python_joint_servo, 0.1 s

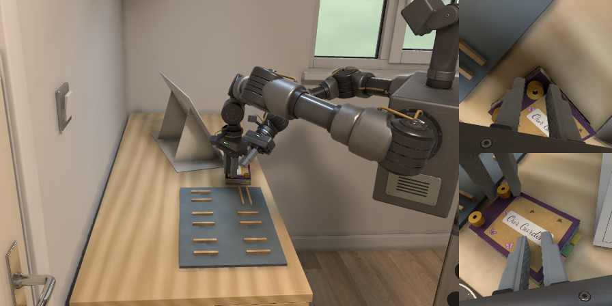R joints 85 34 -105 89 -21 13 -106, 622 -67 857, 21 77 -60, 97 -26 0, 14. L joints 100 -6 -117 57 -71 23 41, 615 34 860, 0 0 -100, 92 -40 0, 25. Torso joints 657. Base. Camera -55 1259 1483, 45 -81 -37, -87 -50 4
right.servo_j([1.482, 0.585, -1.835, 1.546, -0.375, 0.235, -1.844])
right.gripper.move(0.014)
left.servo_j([1.749, -0.103, -2.042, 0.999, -1.244, 0.408, 0.716])
left.gripper.move(0.025)
torso.move(0.657)
base.move(0.000, 0.000, 0.000)

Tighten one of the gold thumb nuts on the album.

right.servo_j([1.477, 0.577, -1.842, 1.535, -0.382, 0.236, -1.845])
left.servo_j([1.742, -0.107, -2.032, 0.979, -1.259, 0.403, 1.170])
